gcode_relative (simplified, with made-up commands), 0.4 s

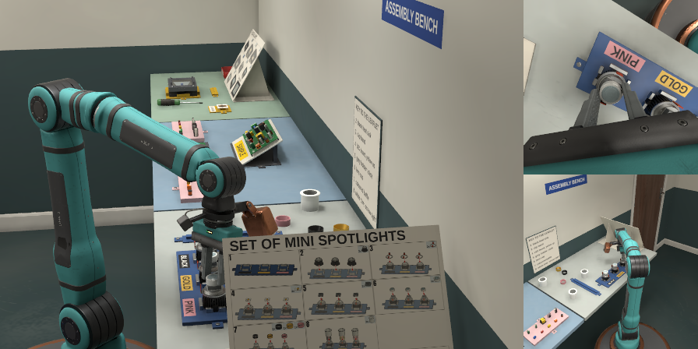R 342 -397 81, -11 -8 -99, -59 81 0, 36. Base. Camera 118 -1952 858, 20 92 -33, 98 -21 -1

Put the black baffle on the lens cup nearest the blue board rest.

G91 G1 X0.4 Y0.5 Z10.1 A0.0 B0.0 C0.0 S43.8
